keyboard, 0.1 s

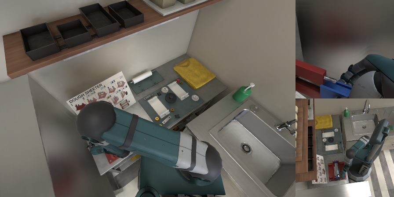R -305 782 189, -47 56 68, -82 0 -57, 19, tips 15 29 124, 24 64 125, 6 64 125. Base. Camera 971, 0 85 53, 100 0 0

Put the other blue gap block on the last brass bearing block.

> f4 x15
